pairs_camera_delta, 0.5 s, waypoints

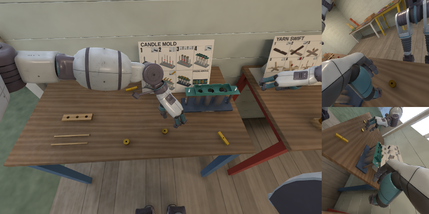R 548 -97 702, 9 12 99, -98 -16 11, 45, tips 22 26 153, 33 89 154, 9 92 154. L 48 61 688, 3 54 84, -79 -50 35, 47, tips 21 -24 153, 34 -91 155, 9 -91 155. Base. Head -3 55. Camera 694, 0 -57 -82

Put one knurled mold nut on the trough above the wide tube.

R: position x=+0 y=+0 z=+0 rotation rx=-0.1 ry=+0.0 rz=+0.0 grip=-1 thumb thumb_x=-1 thumb_y=+0 thumb_z=+0 index index_x=+0 index_y=+1 index_z=+0 middle middle_x=+0 middle_y=-2 middle_z=+0 | L: position x=-29 y=+44 z=+21 rotation rx=-2.3 ry=-7.0 rz=-7.3 grip=+1 thumb thumb_x=+0 thumb_y=+0 thumb_z=+0 index index_x=+0 index_y=+0 index_z=+0 middle middle_x=+0 middle_y=+0 middle_z=+0 | base forward=+0 left=+0 turn_left=+0.0 | head pan=+0.0 tilt=-0.1
